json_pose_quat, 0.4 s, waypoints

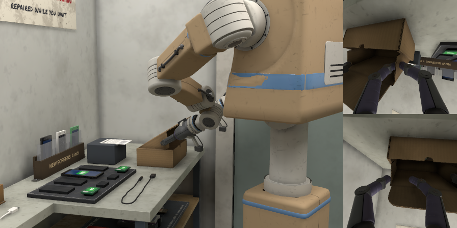R 517 -202 118, 80 30 -52, -38 92 -6, 42, tips 0 -29 146, 0 29 147. L 481 -38 93, 88 -4 -48, -6 98 -20, 0, tips 0 6 146, 0 -9 147. Base. Camera -476 1052 398, 64 -75 -14, -76 -65 0
{"right": {"position": [0.517, -0.202, 0.118], "rotation": [0.483, -0.182, 0.854, 0.070], "gripper": 0.042, "thumb": [0.000, -0.029, 0.146], "index": [0.000, 0.029, 0.147]}, "left": {"position": [0.481, -0.038, 0.093], "rotation": [0.505, -0.079, 0.857, -0.073], "gripper": 0.000, "thumb": [0.000, 0.006, 0.146], "index": [0.000, -0.009, 0.147]}, "base": [0.000, 0.000, 0.000]}

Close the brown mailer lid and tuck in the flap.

{"right": {"position": [0.449, -0.170, 0.161], "rotation": [0.466, -0.189, 0.860, 0.084], "thumb": [0.000, -0.030, 0.146], "index": [0.000, 0.028, 0.146]}, "left": {"rotation": [0.504, -0.079, 0.857, -0.074], "thumb": [0.000, -0.002, 0.143], "index": [0.000, 0.011, 0.136]}}
